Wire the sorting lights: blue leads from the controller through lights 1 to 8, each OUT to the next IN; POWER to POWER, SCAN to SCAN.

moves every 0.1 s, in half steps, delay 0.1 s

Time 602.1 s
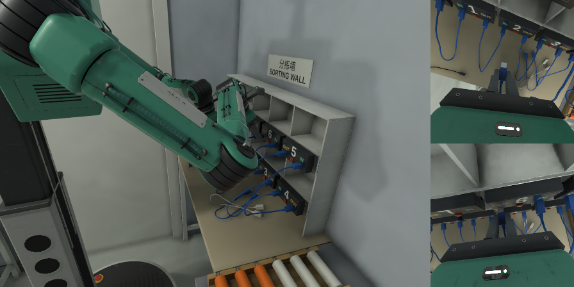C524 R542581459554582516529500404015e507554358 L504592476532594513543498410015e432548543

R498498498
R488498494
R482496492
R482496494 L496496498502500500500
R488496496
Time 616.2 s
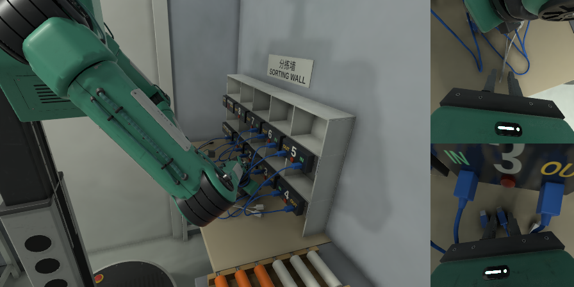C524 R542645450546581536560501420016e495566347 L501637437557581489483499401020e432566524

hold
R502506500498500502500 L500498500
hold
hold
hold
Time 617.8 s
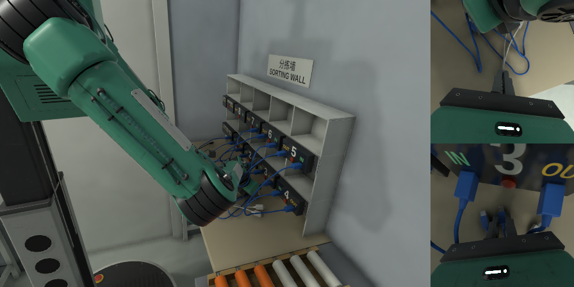C524 R543645450547581536560500420015e495565347 L502636437557582489483499401003e420574519

Le425548452
Le427544446
L498500500e431540439
L498500498e433538433
L500498498e434532425
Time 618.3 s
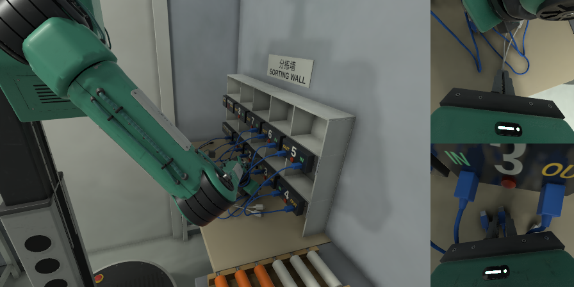C524 R543645450546581536560500420015e495566347 L502637437557581489483499401003e401586505

L500498498e438528419
Le442522415
Le446518411
L500498498e456510417
L498498498500500500500e475504447
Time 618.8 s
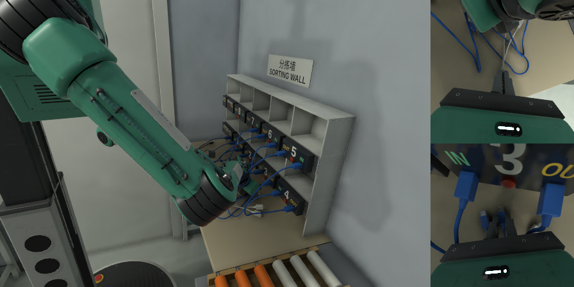C524 R543645450546581536560500420015e495566347 L502637437557581490484499401003e387591483

Le492502480
L500500502
hold
hold
R500496498500502502500
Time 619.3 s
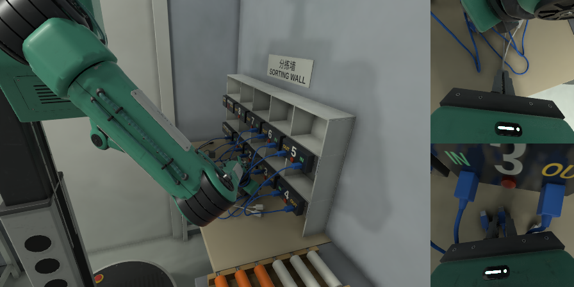C524 R543645450546581536560500420015e495566347 L502637437557581490484499401003e385591481

R498484496498506504500 L498498500
R496470496498510504500 L488492502500502500500
R494458494498512502500e510490492 L476486505500504498500
R492462494500510502500e508490492 L464484507500504498500
R492472496500508500500 L454482509500506500500
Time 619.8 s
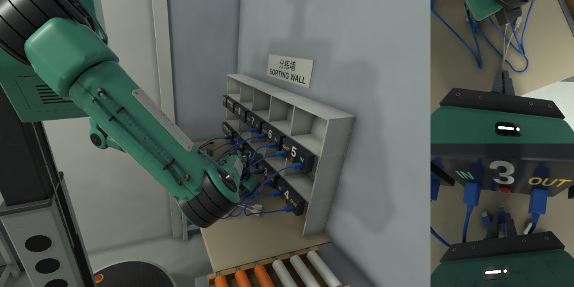C524 R542638449547582532554501416015e496564345 L498635438557581489482499402003e381591483

R494484498 L446484513500506500500
R496492498 L444486517500506500500
L448488523504508498500
R498498500 L455490529508510496500
L457492539516514494500
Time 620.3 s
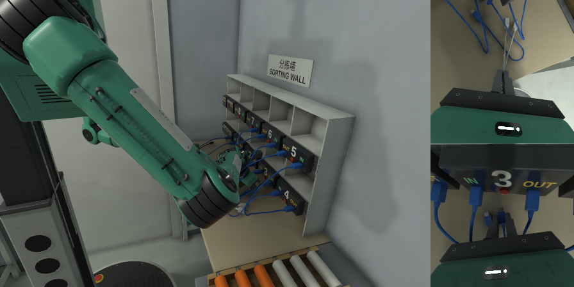C524 R541636449548582530552501415015e496564344 L485631444558581487475502403003e370589492

L457492549524520491500
L457492557530522489500
L459496561530522489500
L465500561530520487500
L471502561530518485500
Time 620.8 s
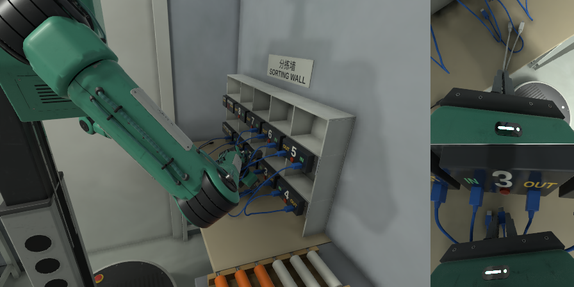C524 R541636449548582530552501415015e496564344 L475630458563577495459528413003e360582508

R498498498 L477506558530516483500
L483508554530514481500
L489510554532514481500
L489512554532514481500
L493514552530514479500
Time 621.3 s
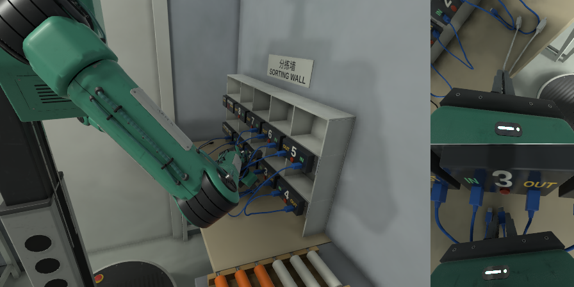C524 R541636449548582530552501415015e496564344 L471633473575566506455557431003e352576517

L495512548528512479500
L499512546528510481500e482492502
L499514544526508483500
L505514542524508481500
L507514538522508482500
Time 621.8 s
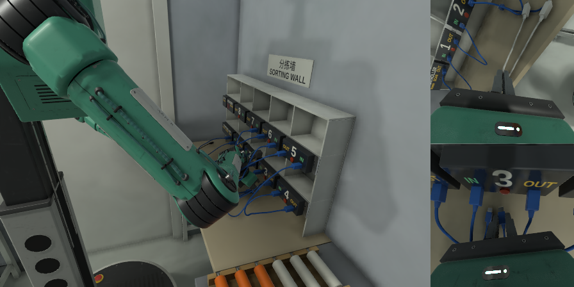C524 R541636449548582530552501415015e496564344 L471637485586550512461578451003e347574516

L505510528516504486500
L502506516510502492500
L500502506
L500500502502500498500
hold
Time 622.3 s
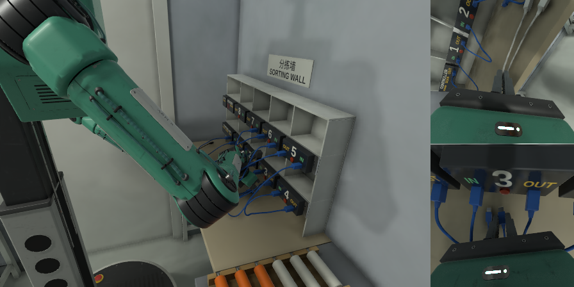C524 R541636449548582530552501415015e496564344 L472638490589543514466585459003e345575513

hold
L498498500
hold
hold
hold
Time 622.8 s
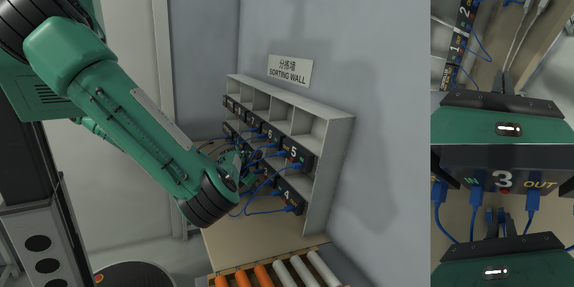C524 R541636449548582530552501415015e496564344 L472638490589543514466585459003e345575513

L500498498504502498500
L500496500508504496500
L500492502516504490500
L502490504522504486500
L502488502526506483500
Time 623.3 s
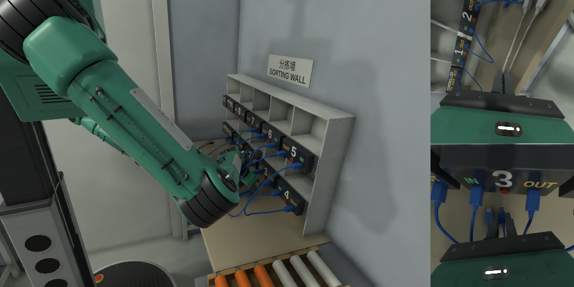C524 R541636449548582530552501415015e496564344 L473637490592535515471590469003e344575511

L504488502528508481500
L504488504530508479500
L504486504530508479500
L502486502528508481500
L500488500524508485500
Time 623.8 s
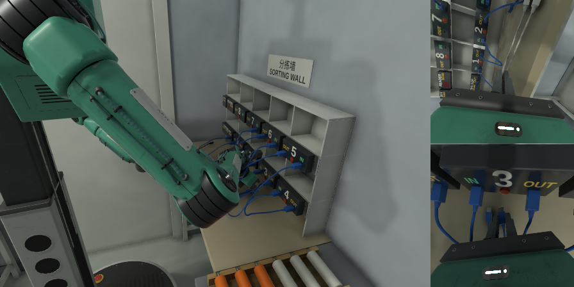C524 R541636449548582530552501415015e496564344 L474635491598515515485599495003e349576514

L500490500518506490500
L500494500512504494500
hold
L498498500502500498500
hold
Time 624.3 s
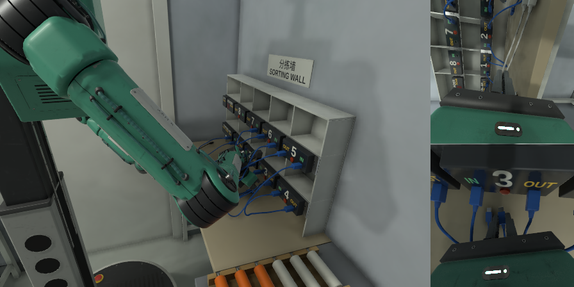C524 R541636449548582530552501415015e496564344 L474633492599508513491599504003e351575516

hold
hold
R486496496500502500500 L500502498496500502500
R472492491500504500500 L502504498492500506500
R458488485500506498500 L502508498486500514500
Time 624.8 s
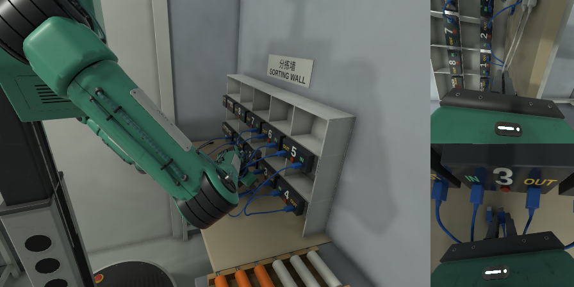C524 R538635448548583530551501414015e495565343 L474634492599511513489599502003e350575516

R448484481500506498500 L502512496480500520500
R438482481502506498500e481510476 L502516496477498525500
R438480481502506500500e484508478 L502518496475498525500
R432478481500506500500e482510478 L502518496475500525500
R430472481e480510478 L502516496476500523500
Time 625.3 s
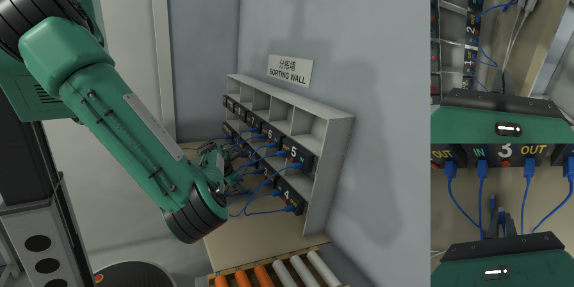C524 R523631443550582528546501411015e490568337 L475638491594533509469593482003e347575513

R428462482500502498500e482508478 L500510496482500516500
R434452483502498498500e487502476 L500504496488500510519
R442440487504486496500e499490468
R450428493506472492500e511476460
R454418495508466490500e517468456 L492494500498496502500
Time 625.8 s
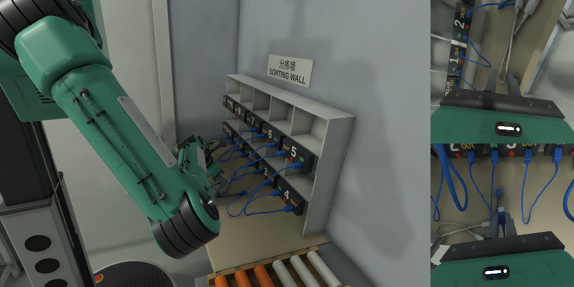C524 R507617440551579534554501416015e488566328 L476640490591541505461588473022e347575514

R456414495508464490500e519464458 L484488498496492506500
R462414499508464490500e523462462 L472478497492486510500
R468414505510464490500e527458465 L464470497486480512500
R474422511512464494500 L468468495480476514500
R480428512512464496500 L480472492478474516500
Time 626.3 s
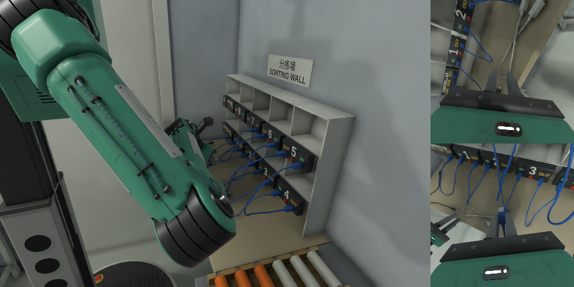C524 R498595440543571556579502438015e494556318 L469634490585551513458581459022e344571518

R486430514512464496500 L494476490476474517500
R488430514512464496500 L502478488474474517500
R488430516512464496500 L504480488474472517500
R488430516512464496500e538438485 L506480488476474515500
R488430516512464496500e538434487 L506478488474474515500
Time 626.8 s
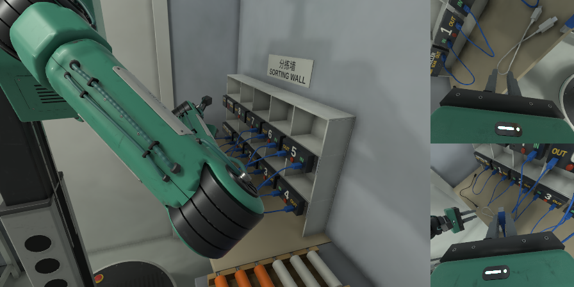C524 R495577444524563574594503467015e502543313 L469629487573566519461562432022e347574516

R488428516512464496500e536432489 L506478488474474515500
R486428516514464496500e534428491 L506478488474474515500
R486428514514464498500e534424495 L506480488476474515500
R486424514512464498500e536416499 L506480486474472515500
R486420514512464498500e538404507 L506482484474472515516
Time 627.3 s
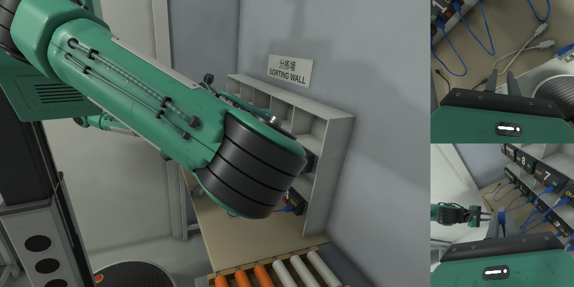C524 R492558448500553585600501500015e511524311 L471624484558580517473539412022e353579510

R484416514512462500500e540386511 L506482484476474515500
R482414514510462504500 L506482482478472512500
R486418512510468504500e526386519 L508482482480472508500
R488426510508474502500e512440510 L510482482486474506500
R486430508508476502500 L510482480488474504500
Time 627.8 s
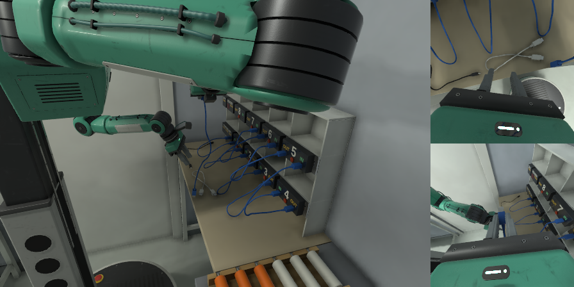C524 R489537452474545585596500529015e519497314 L473619479546588514493520402038e360585498

R486422506508478502500 L511482476486470504500
R490410506506482502500 L513480474484466504500
R492412504e504480502 L513482472484466506500
R494420502e502468506 L513482472484466506500
R494440502e502472502 L513482474484468504500e537504435
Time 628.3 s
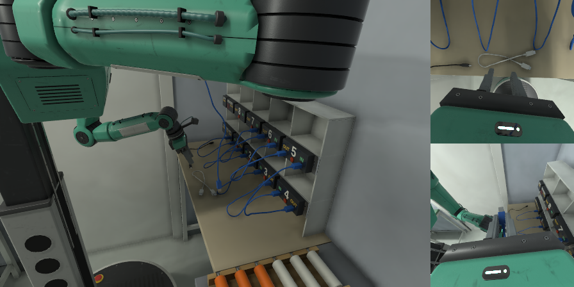C524 R487516453463542583591500540015e519494315 L477615472537592514521506402038e368590481

R496466500e500486500 L509486476486472504500e533508445
R496484500e500500502 L506492482490480504500
R498490502e502496500 L506492492494488502500
L500496498498494500500
hold
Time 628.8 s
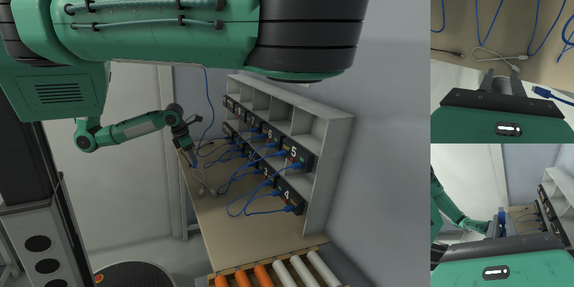C524 R487511453463542583591500540015e519491315 L479613468532594512537499407038e373591472

L498498500
hold
hold
hold
hold
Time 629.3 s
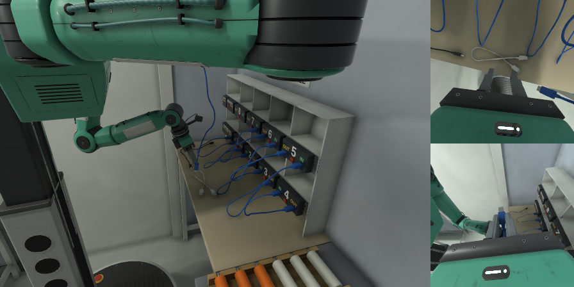C524 R487511453463542583591500540015e519491315 L479613468533594512537499407038e373591472

R496498502
R496498504 L496498502
hold
hold
hold
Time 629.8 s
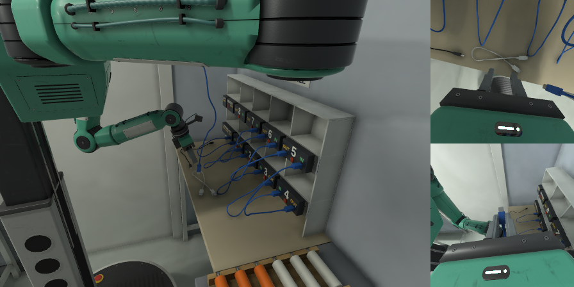C524 R487511453463542583591500540015e519491315 L479613468533594512537499407038e373591472

L496498500
hold
hold
hold
hold
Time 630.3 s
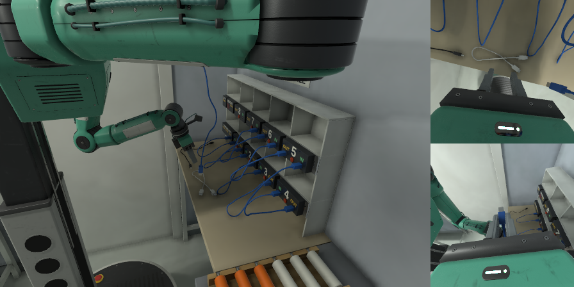C524 R487511453463542583591500540015e519491315 L479613468533594512537499407038e373591472

hold
hold
hold
hold
hold
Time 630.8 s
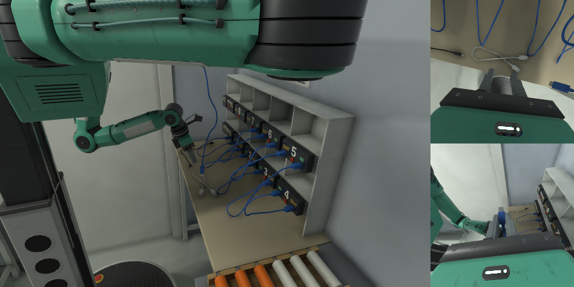C524 R487511453463542583591500540015e519491315 L479613468533594512537499407038e373591472

hold
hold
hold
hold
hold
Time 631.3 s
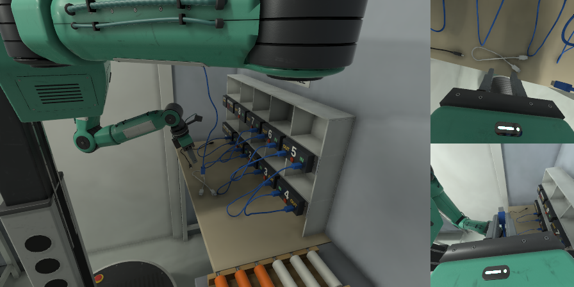C524 R487511453463542583591500540015e519491315 L479613468533594512537499407038e373591472

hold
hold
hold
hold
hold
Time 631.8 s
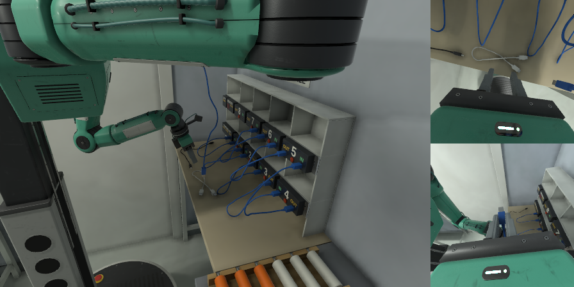C524 R487511453463542583591500540015e519491315 L479613468533594512537499407038e373591472

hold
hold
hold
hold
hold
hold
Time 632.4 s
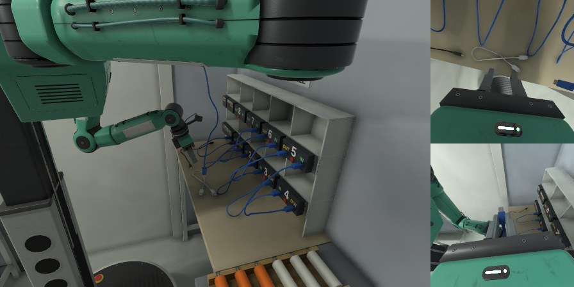C524 R487511453463542583591500540015e519491315 L479613468533594512537499407038e373591472

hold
Le509500536
Le516500582
L498500504e526496609
Le532490615
Le538482613
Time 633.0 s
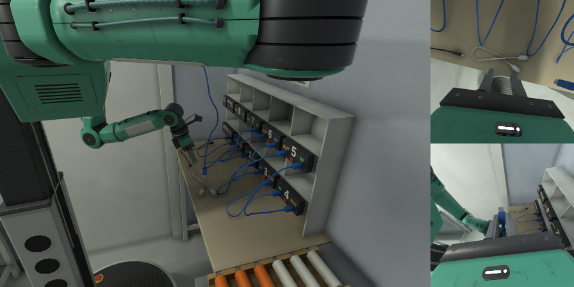C524 R487511453463542583591500540015e519491315 L479613468533594512537499407038e378590491

Le542476607
L498498502e546472603
Le550468597
R496498500 Le554462591
Le556456585
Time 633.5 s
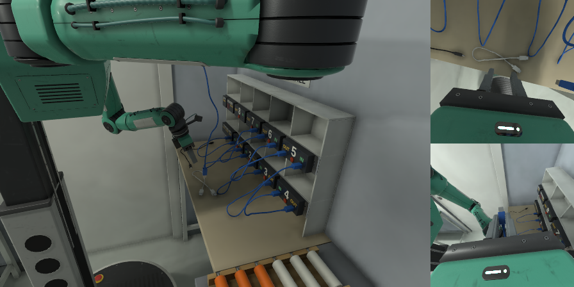C524 R487511453463542583591500540015e519491315 L479613468533594512537499407038e389582517

L498498502e558452579
Le560450573
L498500500500500500500e561448565
L498498500e563444559
Le565442553
